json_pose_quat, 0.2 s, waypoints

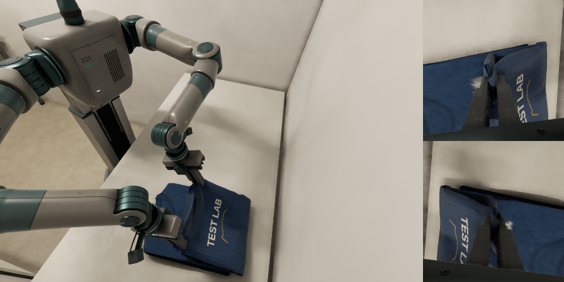R 734 -309 169, 33 12 -93, -87 -34 -36, 10. L 661 -107 170, 33 13 -94, 87 34 35, 11. Base. Camera 877 -399 839, -33 56 -76, 84 54 4
{"right": {"position": [0.734, -0.309, 0.169], "rotation": [0.148, -0.811, 0.557, -0.103], "gripper": 0.010}, "left": {"position": [0.661, -0.107, 0.170], "rotation": [0.100, 0.557, 0.811, 0.149], "gripper": 0.011}, "base": [0.000, 0.000, 0.000]}

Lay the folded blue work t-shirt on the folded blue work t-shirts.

{"right": {"position": [0.709, -0.318, 0.143], "rotation": [0.137, -0.810, 0.562, -0.095], "gripper": 0.005}, "left": {"position": [0.635, -0.116, 0.144], "rotation": [0.091, 0.558, 0.813, 0.138], "gripper": 0.006}, "base": [0.000, 0.000, -0.001]}
